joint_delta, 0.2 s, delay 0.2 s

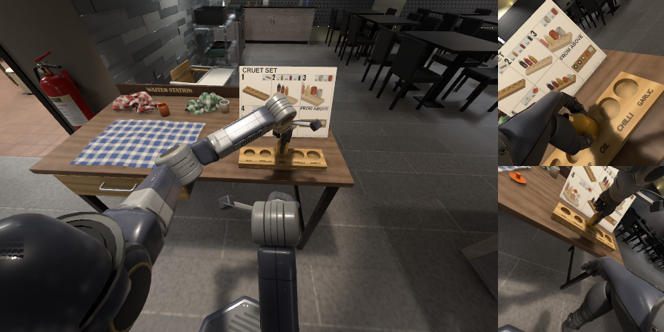R joints -93 38 46 114 -54 -100 17, 359 50 854, 0 0 -100, 100 0 0, 96, tips 15 -12 123, 21 106 124, 4 106 125, -13 107 122, -28 104 102. L joints 16 74 -64 66 39 -78 42, 664 88 873, 0 1 -100, -100 0 0, 36, tips 15 -20 124, 24 -69 125, 6 -72 125, -10 -43 56, -22 -42 51. Torso joints 461. Base. Head 20 46. Camera 109 29 1324, 65 24 -72, 34 -94 0

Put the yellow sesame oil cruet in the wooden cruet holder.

L500500500500500500500509t500505500i500494500m500496500r500501500l500500500
